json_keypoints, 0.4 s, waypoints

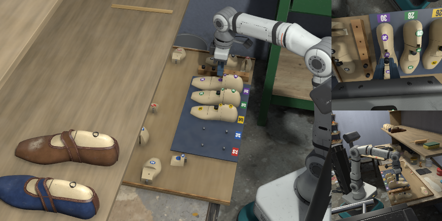R 507 159 98, 0 0 -100, -76 64 0, 11. Base. Camera -676 995 1293, 64 -33 -70, -46 -89 0
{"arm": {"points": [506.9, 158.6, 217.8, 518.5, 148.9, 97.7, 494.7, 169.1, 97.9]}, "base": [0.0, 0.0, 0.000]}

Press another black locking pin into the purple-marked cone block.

{"arm": {"points": [506.7, 158.6, 214.4, 514.3, 152.6, 94.3, 499.0, 165.5, 94.4]}}
